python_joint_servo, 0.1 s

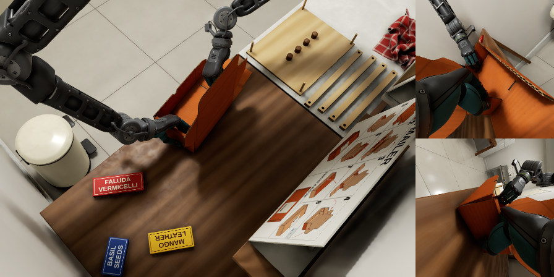R joints -20 57 -54 95 -34 22 -13, 145 -204 25, 53 31 -79, -43 90 6, 4, tips 15 38 122, 17 56 123, 4 57 123, -13 58 122. L joints -14 31 -89 97 -68 -50 47, 52 0 49, 46 12 -88, -36 93 -6, 0, tips 16 -38 123, 21 -49 124, 6 -50 125, -12 -53 120. Torso joints 599. Base. Camera 580 -443 1079, -34 27 -90, 53 84 5
right.servo_j([-0.353, 0.995, -0.946, 1.650, -0.585, 0.385, -0.229])
right.gripper.move(0.004)
right.move_thumb(0.015, 0.038, 0.122)
right.move_index(0.017, 0.056, 0.123)
right.move_middle(0.004, 0.057, 0.123)
right.move_ring(-0.013, 0.058, 0.122)
left.servo_j([-0.242, 0.541, -1.549, 1.701, -1.194, -0.873, 0.828])
left.gripper.move(0.000)
left.move_thumb(0.016, -0.038, 0.123)
left.move_index(0.021, -0.049, 0.124)
left.move_middle(0.006, -0.050, 0.125)
left.move_ring(-0.012, -0.053, 0.120)
torso.move(0.599)
base.move(0.000, 0.000, 0.000)

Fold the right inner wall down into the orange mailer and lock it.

right.servo_j([-0.319, 1.015, -0.973, 1.656, -0.591, 0.405, -0.183])
right.gripper.move(0.000)
right.move_thumb(0.020, 0.072, 0.102)
right.move_index(0.020, 0.037, 0.115)
right.move_middle(0.004, 0.049, 0.120)
right.move_ring(-0.012, 0.053, 0.121)
left.servo_j([-0.240, 0.539, -1.548, 1.696, -1.193, -0.871, 0.830])
left.move_thumb(0.018, -0.063, 0.112)
left.move_index(0.019, -0.035, 0.117)
left.move_middle(0.005, -0.042, 0.120)
left.move_ring(-0.012, -0.052, 0.120)
